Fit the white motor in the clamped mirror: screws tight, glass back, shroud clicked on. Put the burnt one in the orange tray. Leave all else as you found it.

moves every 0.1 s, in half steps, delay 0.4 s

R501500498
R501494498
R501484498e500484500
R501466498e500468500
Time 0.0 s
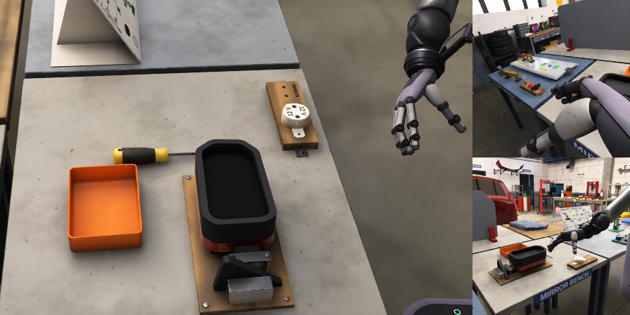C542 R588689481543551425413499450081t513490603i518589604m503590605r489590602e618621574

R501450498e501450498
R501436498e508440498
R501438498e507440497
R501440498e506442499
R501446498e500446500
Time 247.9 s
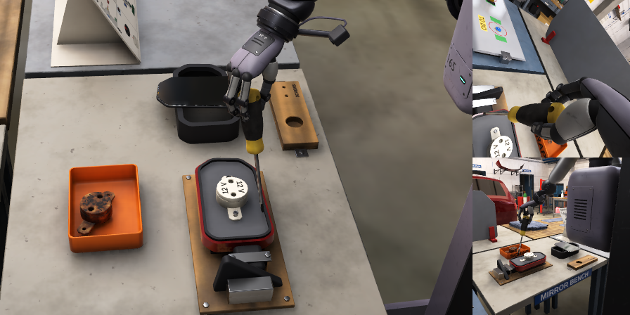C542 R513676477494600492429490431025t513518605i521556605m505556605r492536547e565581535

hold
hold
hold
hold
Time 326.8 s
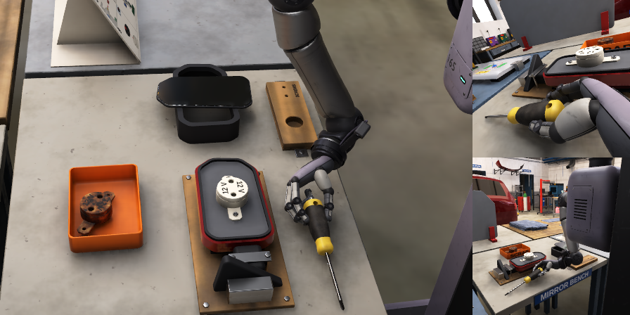C542 R545735478517541411402500481025t517518605i520556606m504554604r492536547e530653529

Rt500496500i500506500m500505500r500500501
Rt498492499i500510499m500512500r500499504
Rt497495500i500508500r500498505
Rm501507501r500498506
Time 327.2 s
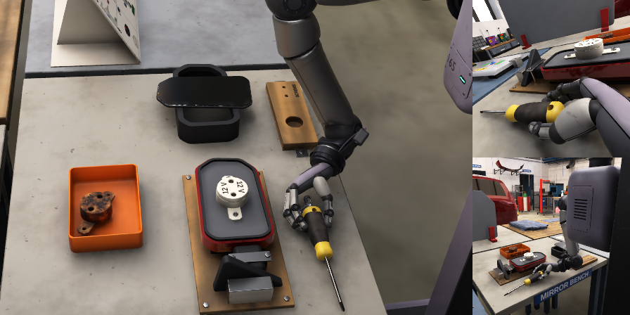C542 R545738478517541411402500481029t516516605i520558606m504556605r492536547e530656529

Rt498500500
Rt499501500m501500500r500500503
Rr500500502
hold
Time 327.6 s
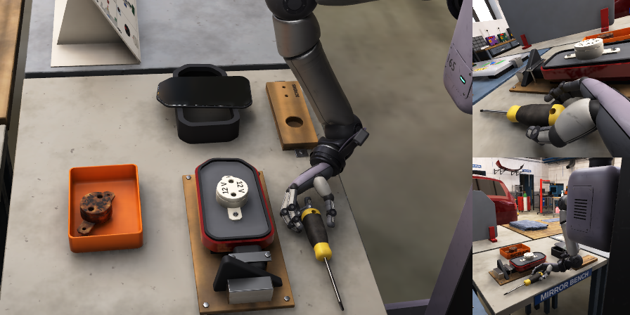C542 R545738478517541411402500481045t515509604i520567605m504567605r492535550e530656529

hold
R500466496506500501500
R500438493512500503500
R500430488525500506500
R501446487534498507500
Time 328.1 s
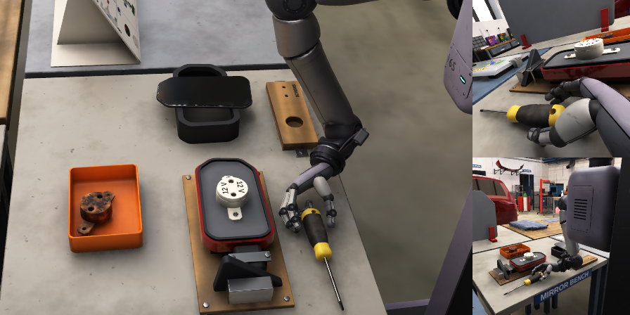C542 R545738478517542411402500481046t513510605i520569606m505568605r492534555e530656529

R503470488529498506500e498440511
Re497478555
Re499516598
R499498502500500500500e505528614
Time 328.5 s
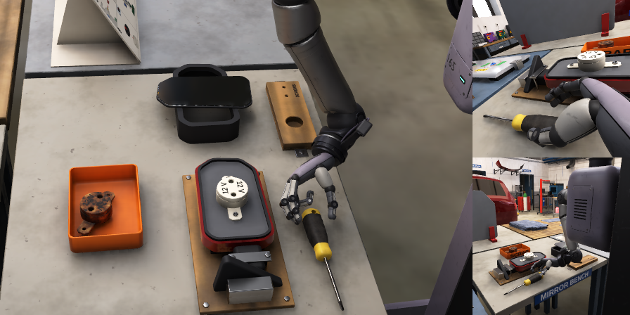C542 R544731477516547413402500481046t513510605i520569606m505568605r492534555e529647528

Re513536616
R500500500e521540611
Re528542604
Re535546599
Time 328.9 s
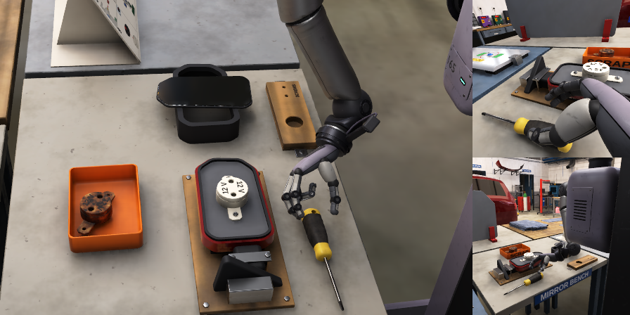C542 R545727476516558420402500480046t513510605i520569606m505568605r492534555e529640533

Re539544592
Re546550585
Re549548577
Re551548569
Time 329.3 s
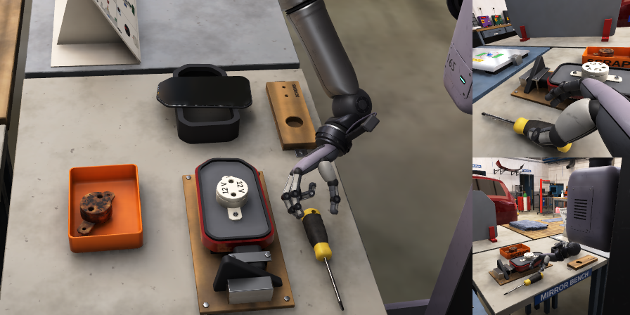C542 R545727476516558420402500481046t513510605i520569606m505568605r492534555e532647552

R500494496508500502500t499498500i500502500m500502501
R500488488525500506500
R501482479545500511500m500502500
R503480472564500514500
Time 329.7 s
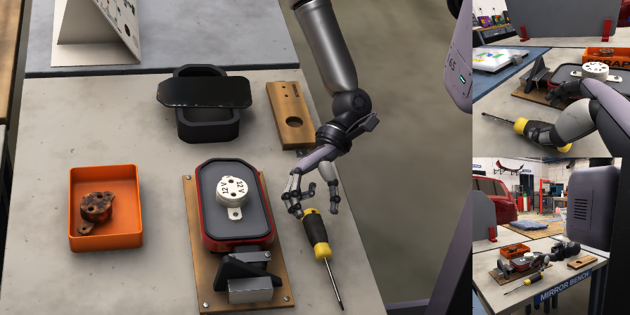C542 R545727476516558420402500481046t513510605i520569606m505568605r492534555e539655567

R506482471577498517500
R510484473586498517500e445424342
R511486474587498518500
R512488472587498518500
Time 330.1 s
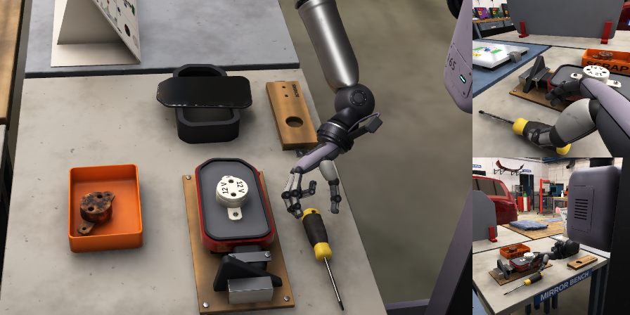C542 R544726475514567427402499481050t512508605i520570606m506570606r492534555e540655568

R512488472587498518500
R513490471587500518500e517474339
R513492471586500517500e531488347
R513494471586500517500e540502358
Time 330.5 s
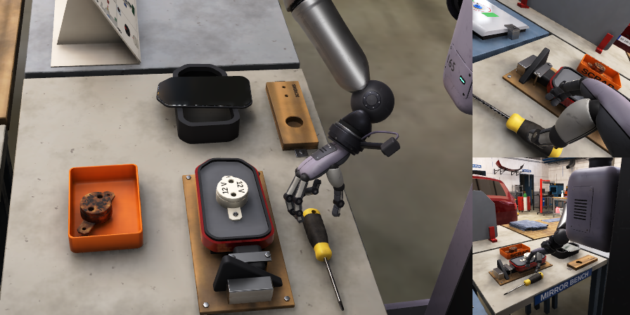C542 R545724471507593464402499480050t512508605i520571606m506571605r492534555e530643544

R512494477570500515500
R511496486544500508500
R506498494
hold
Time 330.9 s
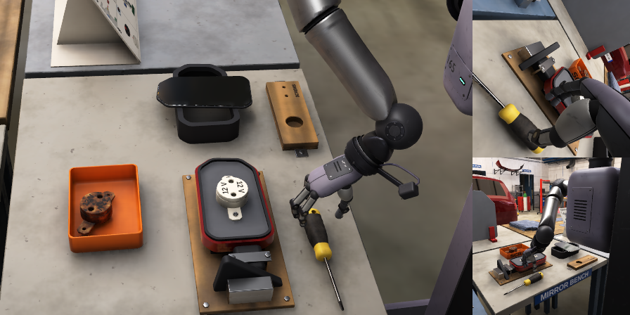C542 R546723468496599513402499478050t512508605i520571606m506571605r492534555e531637516

hold
hold
hold
hold
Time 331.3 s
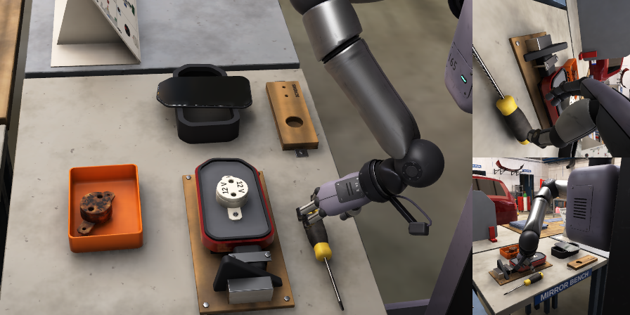C542 R547722466491590543402500478050t512508605i520571606m506571605r492534555e536638501

hold
hold
hold
R499528506499502502500t500503500i500499500m500498500
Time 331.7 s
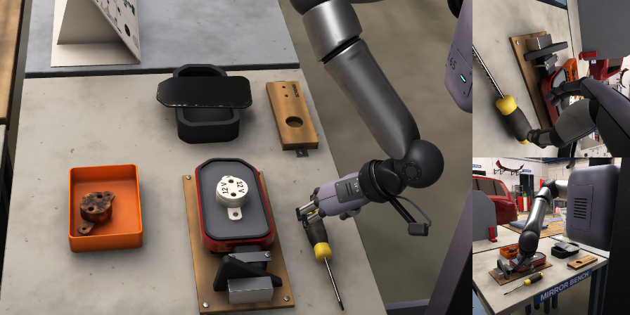C542 R547722466491590543402500478050t512508605i520571606m506571605r492534555e536638501

R499554513499506502500t501513499i499494499m500494499r500500499
R501570514t501505500i500498500m500497500r499500500
R501568510500504500500t500498500m500500501r500500501
R501558506m500502500r500500501
R501548503m500501500
R500530500
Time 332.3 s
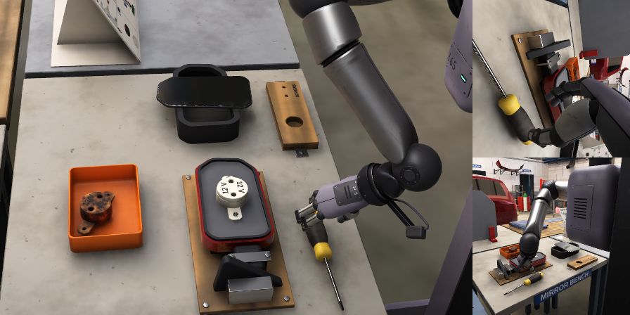C542 R547726467491590543402500479045t513512605i520569605m505569605r492534555e537640500

hold
hold
Rt500505500i500496500m500496500
R502500501i500495500m500495500
